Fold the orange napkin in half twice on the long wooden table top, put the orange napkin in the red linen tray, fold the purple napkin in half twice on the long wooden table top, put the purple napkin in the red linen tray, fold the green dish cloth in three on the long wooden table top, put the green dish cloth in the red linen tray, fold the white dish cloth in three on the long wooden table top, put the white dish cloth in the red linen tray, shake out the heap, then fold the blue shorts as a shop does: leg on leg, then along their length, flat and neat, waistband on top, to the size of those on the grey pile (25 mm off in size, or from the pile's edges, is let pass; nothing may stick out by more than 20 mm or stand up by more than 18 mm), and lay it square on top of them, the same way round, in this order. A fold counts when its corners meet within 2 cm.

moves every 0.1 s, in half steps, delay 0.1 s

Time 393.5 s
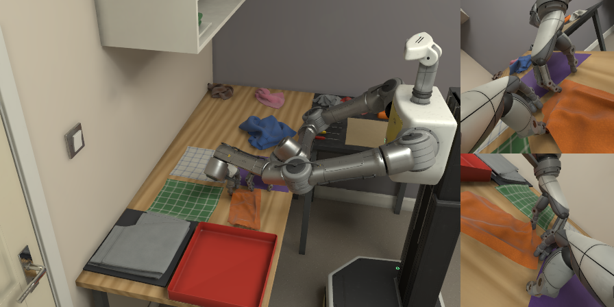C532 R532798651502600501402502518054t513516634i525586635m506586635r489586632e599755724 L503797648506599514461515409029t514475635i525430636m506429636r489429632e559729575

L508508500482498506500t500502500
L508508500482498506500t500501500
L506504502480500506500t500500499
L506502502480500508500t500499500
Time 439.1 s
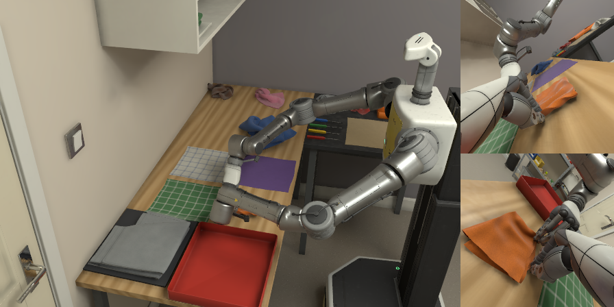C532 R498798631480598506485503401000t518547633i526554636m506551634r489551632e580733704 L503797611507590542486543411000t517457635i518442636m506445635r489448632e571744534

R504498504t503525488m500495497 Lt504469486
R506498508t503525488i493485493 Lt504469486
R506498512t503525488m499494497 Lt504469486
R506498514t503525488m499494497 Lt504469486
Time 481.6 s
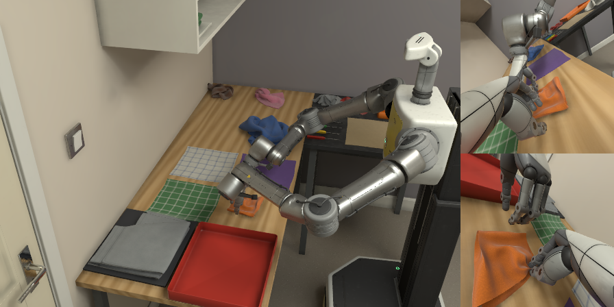C532 R508798638499600500407499462000t517542634i524553636m506550635r489551632e592750715 L507788606502599514488514402033t515474634i525425635m507425635r489425631e570731523

Rt503527488i496483492
Rt503528488
Rt503528487
Rt503528487
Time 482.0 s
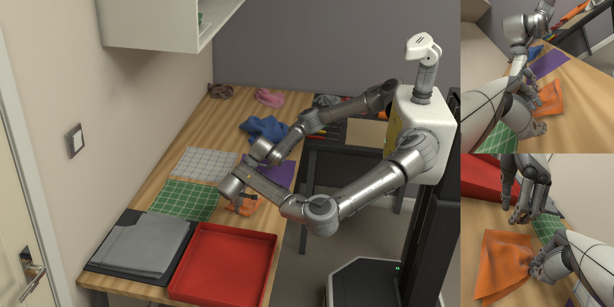C532 R508798639499600499407499462000t517542634i525554636m506549634r489551632e592750715 L507788606502599514488514402033t515474634i525425635m507425635r489425631e570731523

Rt503527487
Rt503527488
Rt503527488
Rt503527488
Rt503527488
Rt503527488
Rt503527488
Rt503527488
Rt503527488
Rt503527488
Rt503527488
Rt503527488
R502502502t503527488
R502496502t503527488
R504492502t503527488
R504490502t503526488
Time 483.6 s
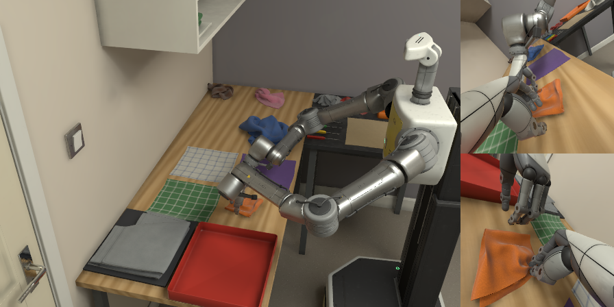C532 R508798639499600499407499462000t517543634i525554636m506549634r489551632e592750715 L507788606502599514488514402033t515474634i525425635m507425635r489425631e570731523

Rt503526488
R502494500t503526488
Rt503526488
Rt503526488
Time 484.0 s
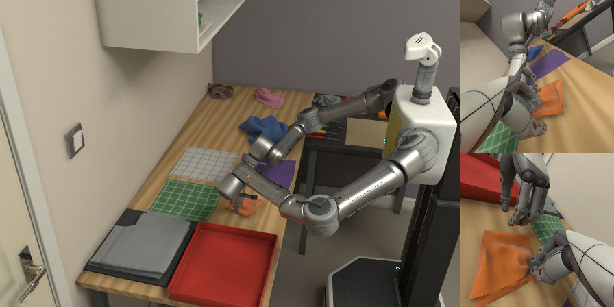C532 R508797638499600499407499462000t517543634i525554636m506549634r489551632e592750715 L507788606502599514488514402033t515474634i525425635m507425635r489425631e570731523

Rt503526488i495483492
Rt502519492i497489495m500499498r500505500
Rt499501498i500509501m501513501r500515501
Rt497484500i500519500m500520501r500521501
Rt496479501i500520500m500524501r500521501
Rt497481502i498516499m500517500r500512499
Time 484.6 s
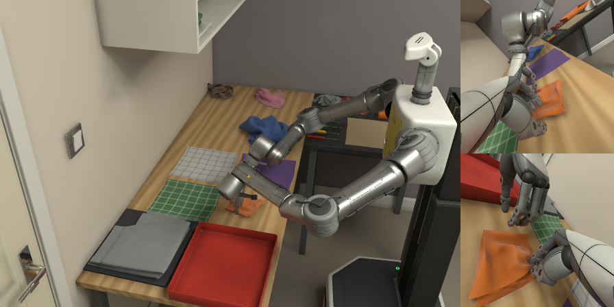C532 R508797638499600500407499462012t516537633i526566636m506565635r489568632e592750715 L507788606502599514488514402033t515474634i525425635m507425635r489425631e570731523

Rt499492501i498507500m500508500
hold
Rt500501500
Rt500501500i500499500
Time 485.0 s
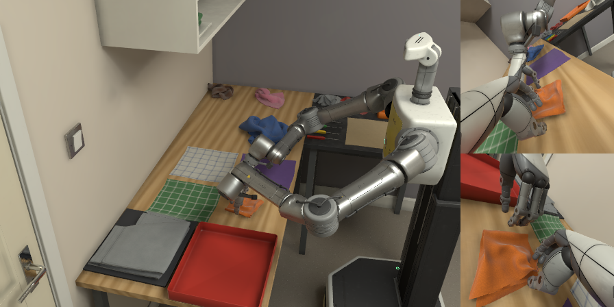C532 R508797639499600500407499462036t514525634i525576636m506577635r489577631e592750715 L507788606502599514488514402033t515474634i525425635m507425635r489425631e570731523

hold
R502498502
hold
R502496502
R502492502
R502490502
R502490500
R502486500
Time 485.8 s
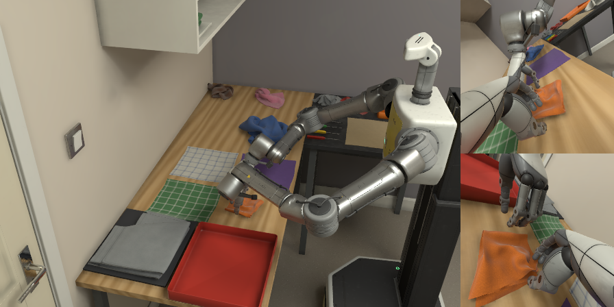C532 R508796639499600500407499462036t514525634i525576636m506577635r489577631e591749715 L507788606502599514488514402033t515474634i525425635m507425635r489425631e570731523

R502482500
R500480504
R496480506
R488478510
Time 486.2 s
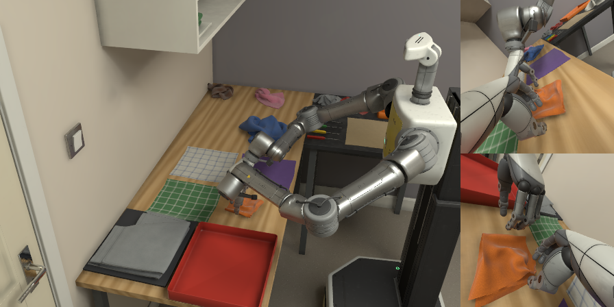C532 R508793639499600500407499462036t514525634i525576636m506577635r489577631e591747716 L507788606502599514488514402033t515474634i525425635m507425635r489425631e570731523

R482480516e486476500
R478484518
R476486518
R484490514
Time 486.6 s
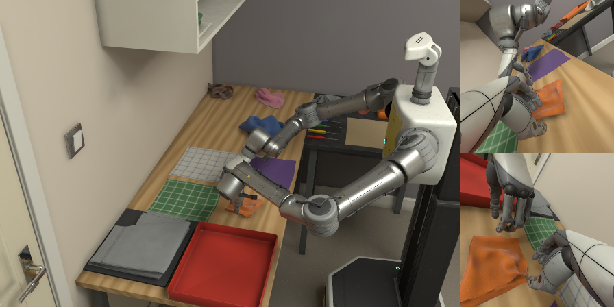C532 R503789642499600499407499462036t514525634i525576636m506577635r489577631e588743716 L507788606502599514488514402033t515474634i525425635m507425635r489425631e570731523

hold
hold
R502498502
Rt500502500i500498500m500499500r500499500
R508498502500498500500t500503499i500497499 L500498504
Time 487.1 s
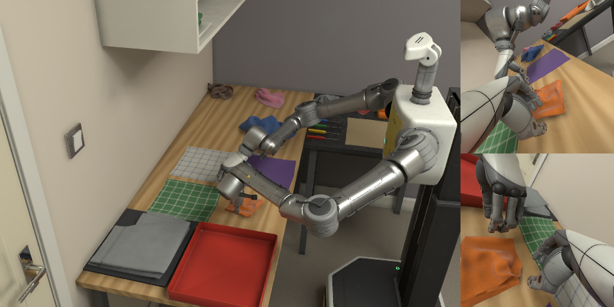C532 R502789643499600499407499462035t514525634i525576636m506577635r489576631e588743716 L507788606502599514488514402033t515474634i525425635m507425635r489425631e570731523

R516496502500494500500t500501500i500499500m500499500 L498496510498504500500
R526496504500490500500m500499500 L496494516496506500500
R532494504500486500500 L492492522494506500500
R538494502500482500500 L494494526494508502500
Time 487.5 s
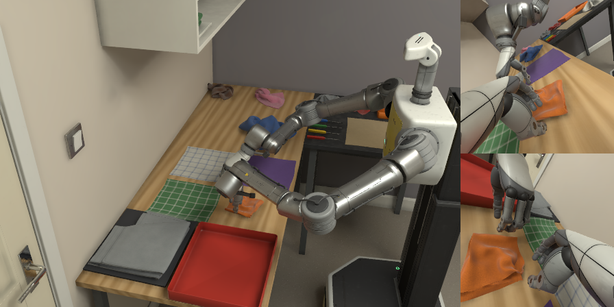C532 R506788643499600500410499456033t515526634i525575636m506575635r489576631e590743720 L506788609502599511485511402033t515474634i525425635m507425635r489425631e567730528

R540494502500480500500 L498496528494508502500
R540496500500478500500 L502496528494508502500
R538496500500478500500 L504498528494508502500
R536496498500478498500 L506500530496506502500
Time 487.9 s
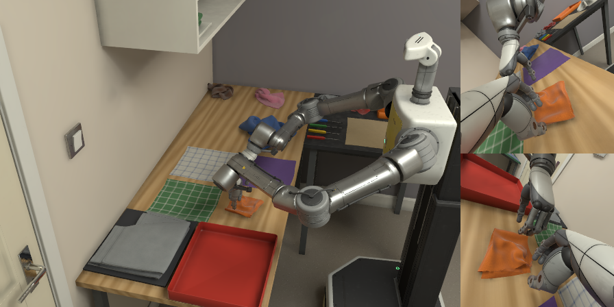C532 R514787643498600500418499442033t515526634i525575636m506575635r489576631e593742726 L505787614502600507479507402033t515474634i525425635m507425635r489425631e565729534

R534496498498480498500 L508500532496506502500
R530496496498480498500 L508500530496506500500
R528498498500480500500 L508500530496506500500
R528498492500478500500 L506500530498506502500
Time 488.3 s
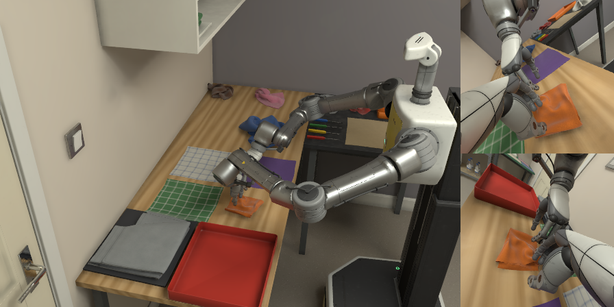C532 R520787643499600500427499431031t515526634i525575636m505572635r489576631e594741730 L506788620502600504475504403031t515474634i525425635m507429635r489425631e563729539

R528498486500478498500 L508500536498506502500m499496500
R524498484500478498500m501505501 L510500536m500493501
R524498474500476500500m502507501 L508502536498502502500
R526500462500472500500m502509502 L510502542498502500500i499492501m500494501e488494538
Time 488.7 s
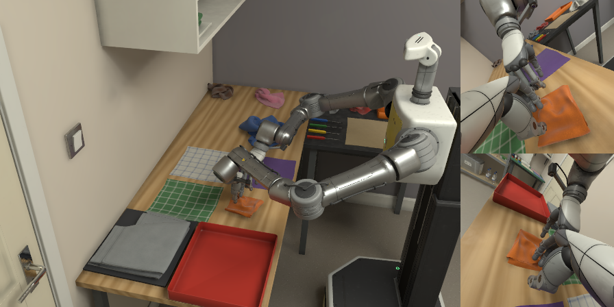C532 R525787641499600498438498422028t515526634i525575636m506566634r488573631e595740732 L506789625501600504472504404028t515474634i524434634m506427635r489425631e562730543

R518502462502474498500m502513502 L516502542496504500500i500488501e488494538
R518502454502472498500m501507501r501508501 L514502544i500484502m500501500
R520502444504468500500m500502500r502513502e466476462 L512500552496502502500i500480503
R502498500500500500500m499497500r503520503e498500496 L502498500500500500500t500499500i500476503m500503499r500501500
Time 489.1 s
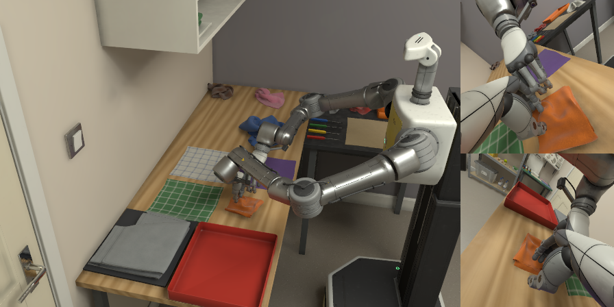C532 R528789637499600495448495415035t515526634i525575636m508580636r488558629e594739731 L507791630501600507469507405028t515474634i523435634m506424635r489425631e561731547

Rm499496500r503518503 L506500482i501479502m500502500
Rr501507500 Lt500499500i501501500
Rr499503500 Li501509500
Rr498503500 Li501511499
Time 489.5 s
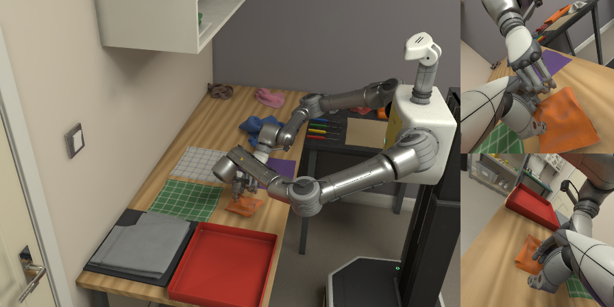C532 R527789639498600497445496417033t515526634i525575636m507576636r492578631e595740732 L507791628503600504470505405034t515473634i523419636m506426635r489426631e561730547

Rm500499499r498501500 Li501508499
R500496504500502498500r497500500 Li502507499
R510496504500498496500r497499500 L506500494i502505500
R516496502500492496500r497498500 L504500494500504506500i502504500
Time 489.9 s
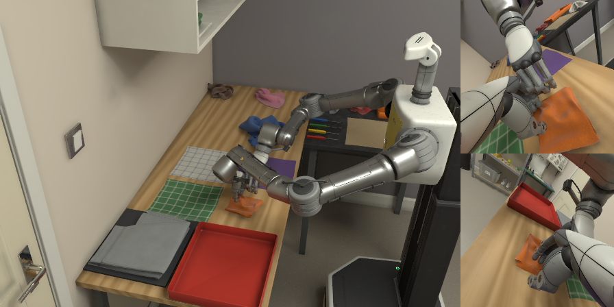C532 R528789639498600498447498415033t515526634i525575636m507575635r491579631e595739732 L508791628503600504470504405030t515473634i524427635m506426635r489426631e561730546

R520496498500486496500r497497501 L500498494
R514498484500482496500r497497501 L498496496500504504500i501501500
R504504468500480498500r499498500 L498496496i500498500
R496510460500484500500r501499500 L498498498500502504500i499497500
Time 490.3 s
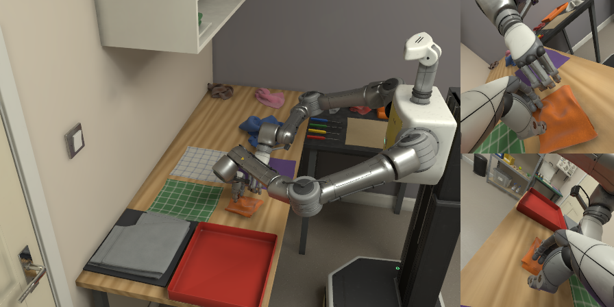C532 R530789636500600499459499409033t515526634i525575636m507575635r487576632e593737730 L507791627500600503468503405029t515473634i526429635m506426635r489426631e561730546

R494512460500490500500 L498498498498502504500
R496510468r501500500 L500496498
R496508478500498500500
R498506488
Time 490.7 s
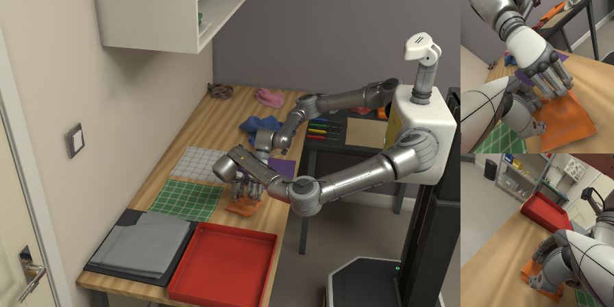C532 R529792629501600499463499407033t515526634i525575636m507575635r489575632e589738724 L506790626499600502467502406030t515473634i525427635m506426635r489426631e561729546

hold
L502498500
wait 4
R502498500
L502498498
hold
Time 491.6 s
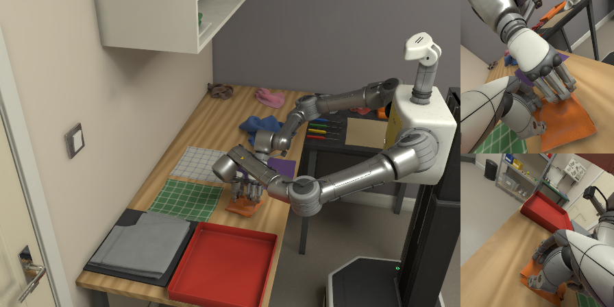C532 R529792629501600499463499407033t515526634i525575636m507575635r489575632e589738723 L506790626499600502467502406030t515473634i525427635m506426635r489426631e561729546

hold
L504498502
L504498508
L506498514500502500500
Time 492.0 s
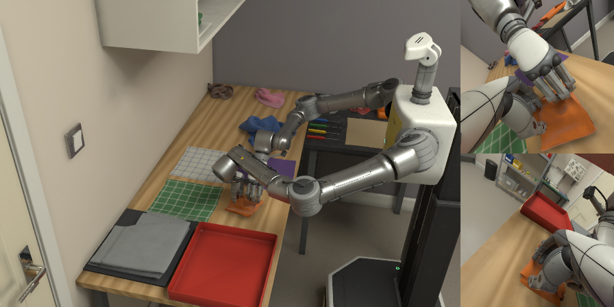C532 R529792629501600499463499407033t515526634i525575636m507575635r489575632e589738723 L506791626499600502467502406030t515473634i525427635m506426635r489426631e561729546

R500500500 L508498520
L508500524500504500500
R500500502 L510502526
R500500502 L512504526500504500500
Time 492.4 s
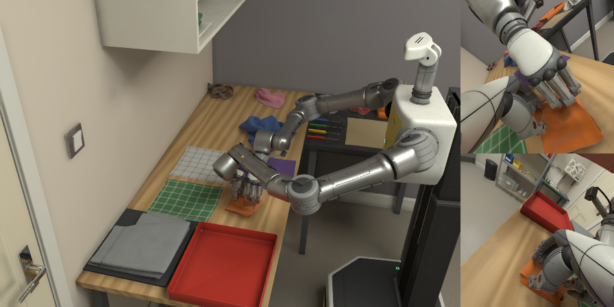C532 R528792629501600499463499407033t515526634i525575636m507575635r489575632e589738723 L507791631499600502465502406030t515473634i525427635m506426635r489426631e560730550

R500502500 L514506522
R500502500 L514506518
R500500500 L514508512
L510508508
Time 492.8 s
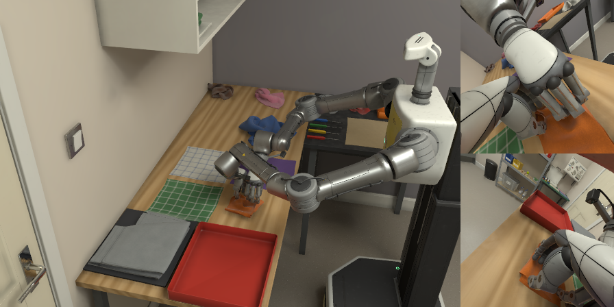C532 R528793629501600499463499407033t515526634i525575636m507575635r489575632e589738723 L510793635499600502464502407030t515473634i525427635m506426635r489426631e560731552

L506504504
R502498500
hold
hold
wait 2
